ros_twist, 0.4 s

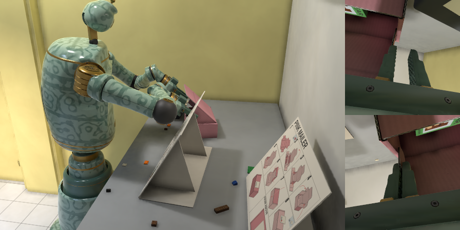R 529 -108 912, 82 -9 -57, 13 99 3, 2. L 522 107 931, 78 -12 -62, 16 99 1, 20. Base. Camera 229 -1429 1495, 13 91 -39, 99 -15 -1

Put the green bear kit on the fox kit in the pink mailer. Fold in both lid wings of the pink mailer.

right_twist: {linear: {x: 0.000, y: 0.000, z: 0.000}, angular: {x: 0.00, y: 0.00, z: 0.00}}
right_gripper: {position: 0.005}
left_twist: {linear: {x: 0.043, y: 0.086, z: 0.039}, angular: {x: 0.31, y: 0.32, z: -0.52}}
left_gripper: {position: 0.000}
cmd_vel: {linear: {x: 0.000, y: 0.000}, angular: {z: 0.000}}
